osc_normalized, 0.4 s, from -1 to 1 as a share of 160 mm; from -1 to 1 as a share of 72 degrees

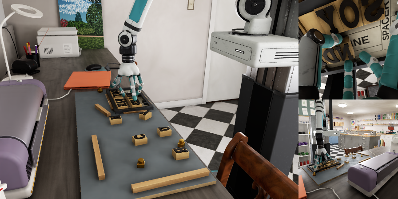R 505 -204 43, -1 2 -100, -92 -40 0, 48, tips 0 -31 147, 109 -36 133, 18 25 146, -19 28 147, -106 -34 135. Base. Camera 622 858 436, -18 -91 -37, -98 19 1

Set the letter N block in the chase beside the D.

[-0.018, 0.080, 0.137, 0.000, 0.000, 0.000, 0.35, 0.000, -0.016, -0.002, 0.007, -0.001, -0.007, 0.007, 0.006, 0.003, 0.000, 0.000, 0.000, -0.017, -0.005, -0.013, 0.000, 0.000, 0.000]
